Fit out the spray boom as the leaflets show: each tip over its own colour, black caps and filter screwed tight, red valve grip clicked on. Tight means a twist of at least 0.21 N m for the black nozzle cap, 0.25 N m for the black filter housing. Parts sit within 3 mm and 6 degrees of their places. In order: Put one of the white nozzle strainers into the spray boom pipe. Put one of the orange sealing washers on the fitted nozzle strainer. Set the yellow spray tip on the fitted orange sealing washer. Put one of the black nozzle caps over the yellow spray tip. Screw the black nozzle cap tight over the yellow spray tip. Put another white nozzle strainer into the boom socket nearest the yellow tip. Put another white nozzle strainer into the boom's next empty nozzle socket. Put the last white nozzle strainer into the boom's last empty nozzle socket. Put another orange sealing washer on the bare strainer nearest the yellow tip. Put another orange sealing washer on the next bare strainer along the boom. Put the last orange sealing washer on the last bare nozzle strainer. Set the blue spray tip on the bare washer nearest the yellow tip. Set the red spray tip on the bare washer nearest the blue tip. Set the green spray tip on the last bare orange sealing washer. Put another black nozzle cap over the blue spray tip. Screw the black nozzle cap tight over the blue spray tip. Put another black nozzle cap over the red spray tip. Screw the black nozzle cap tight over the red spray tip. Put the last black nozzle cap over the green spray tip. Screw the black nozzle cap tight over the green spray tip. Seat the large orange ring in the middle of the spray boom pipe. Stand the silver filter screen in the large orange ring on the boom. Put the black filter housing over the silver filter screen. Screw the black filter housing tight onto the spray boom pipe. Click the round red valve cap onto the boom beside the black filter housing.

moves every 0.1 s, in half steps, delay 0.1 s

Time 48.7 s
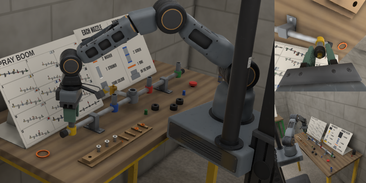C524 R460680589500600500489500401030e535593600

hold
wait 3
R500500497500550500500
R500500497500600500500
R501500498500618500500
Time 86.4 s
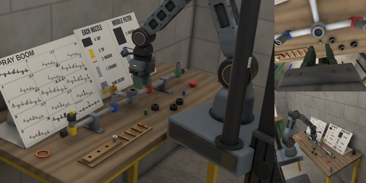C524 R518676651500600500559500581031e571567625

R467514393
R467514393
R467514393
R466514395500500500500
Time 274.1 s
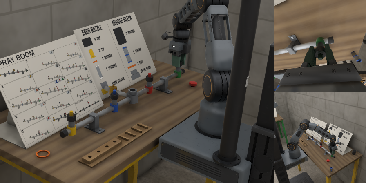C524 R561681730500600500573500569029e578591658

R500500497500618497500
R500498497500618497500
R500498497500620497500
R500498497500620497500
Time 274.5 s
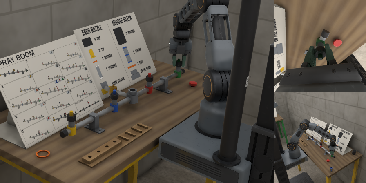C524 R561681730499600500599501488029e578591658

R500498497500618497500
R500498497499620498500
R500498497499616498500
R497498497499616498500
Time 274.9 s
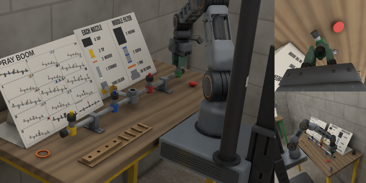C524 R562681730499600501552501415029e578591658

R497498497499618498500
R497498497499618498500
R499498498499618498500
R499498498499620498500
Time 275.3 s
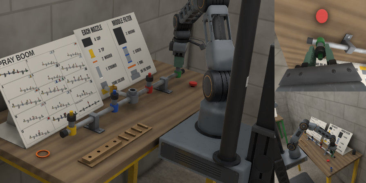C524 R562681730500600500468500405029e578591658

R497498500500610500500
R497498500500570500500
hold
hold
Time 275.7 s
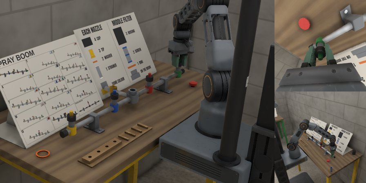C524 R561681730500600500412500452029e578591658

hold
R498498501500500500510
R500498500500500500508
hold
hold
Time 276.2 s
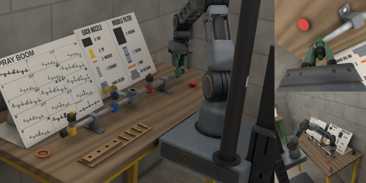C524 R561681730499600500412499453033e578591658

hold
hold
R500500500500474500500
R500500500500428500500
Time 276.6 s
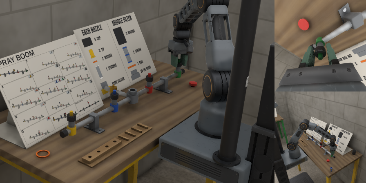C524 R561681730500600500413500451037e578591658

R500500500500396500500
R500500500500386500500
R500500500500384500500
R498500501498384501500
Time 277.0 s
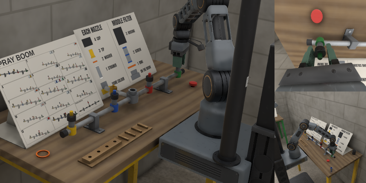C524 R561681730500600500470500405037e578591658

R498500501498382501500
R501500502498384501500
R500500500500384500500
R500500500500384500500
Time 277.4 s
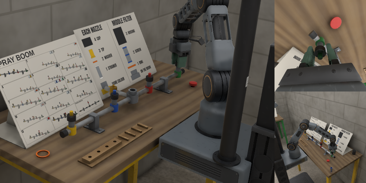C524 R561681730500600500554500416037e578591658

R500500500498382501500
R500500500498384501500
R500500500498384501500
R497500500500382500500
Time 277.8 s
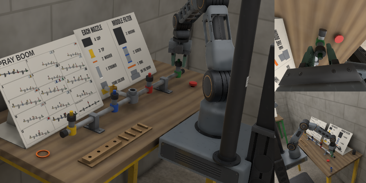C524 R561681730500600500599500488037e578591658

R500500500500384500500
R500500500498384501500
R500500500498384501500
R500500500500384500500
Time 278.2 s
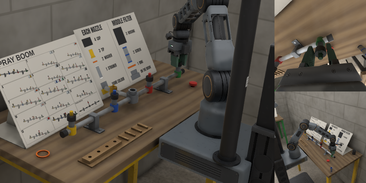C524 R561681730500600500573500568037e578591658

R499500498500382500500
R499500498498386501500
R500500500498384501500
R502500499498382501500
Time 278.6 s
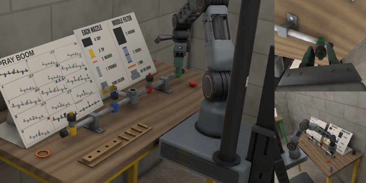C524 R561681730500600500495500600037e578591658

R502500499500382500500
R500500500501384502500
R500500500498412501500
R500500500500456500500
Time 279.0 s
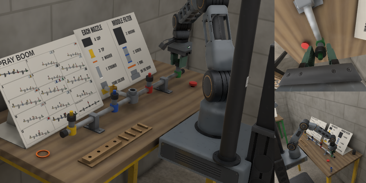C524 R561681730500600500421500562037e578591658

R500500500
hold
hold
R500500500500502500463
hold
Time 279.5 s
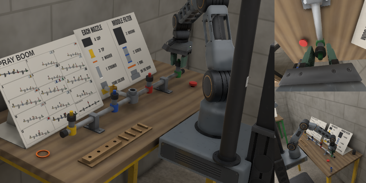C524 R561681730500600500415500553037e578591658

hold
hold
hold
hold
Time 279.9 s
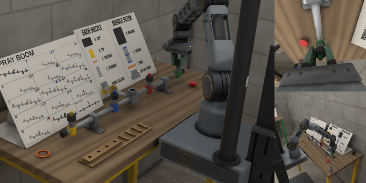C524 R561681730500600500415500553029e578591658

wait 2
R500500500500548500500
R500500500500598500500
R500500500500618500500
R500500500500618500500
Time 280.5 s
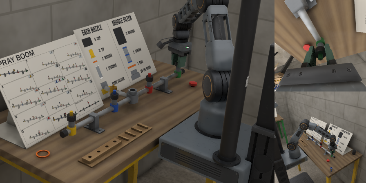C524 R561681730500600500448500586029e578591658

R500500500502618499500
R502500499502616499500
R502500499502616499500
R502500499500618497500
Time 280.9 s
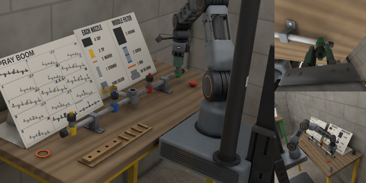C524 R561681730499600500533500594028e578591658

R502500499500618497500
R503500497500618497500
R502500496500618497500
R502500496500618497500
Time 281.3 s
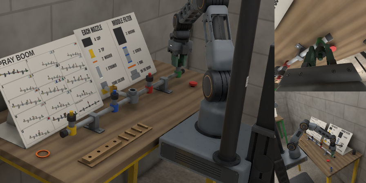C524 R561681730499600500594501534028e578591658

R502498496499616496500
R502498496499618496500
R499500496500618497500
R499500496499618498500
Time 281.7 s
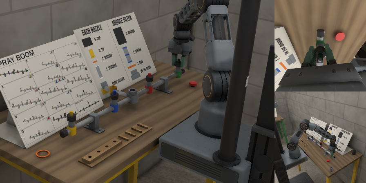C524 R561681730499600501586501449028e578591658

R499500496499616498500
R499498496499618498500
R497498497499620498500
R497498497499610498500
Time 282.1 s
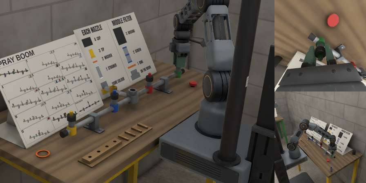C524 R562682730499600501516501401028e578591658

R497498497499572498500
R497498497499530498500
R499500498
hold
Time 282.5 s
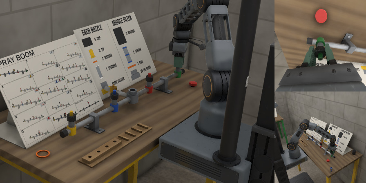C524 R562681730500600500476500403029e578591658

hold
R499500498500504500510
R499500498500504500508
hold
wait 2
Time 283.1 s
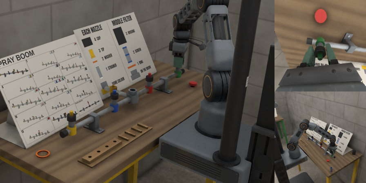C524 R561682730500600500475500403038e578591658

hold
hold
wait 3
R500472500500500500525
R496444495500498500500
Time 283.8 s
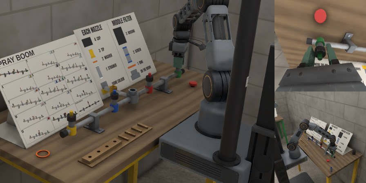C524 R561682730500600500474500403037e578591658

R482438476500488500500
R464452455498478501500
R448464434498466501500
R438472419500460500500
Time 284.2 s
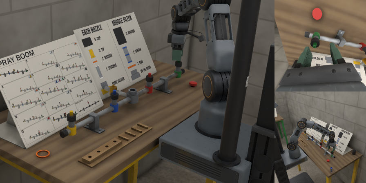C524 R557670725500600500482500402059e578586650

R434476411500456500500
R434478414500456500500
R434476414497456500500
R433476413497458500500
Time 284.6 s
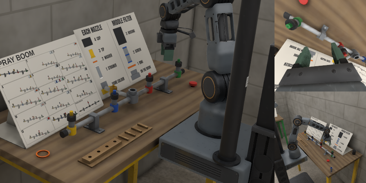C524 R544665707500600501514501401062e577581637

R433476413498458501500
R433478413498456501500
R432478411500456500500
R432480411500456500500
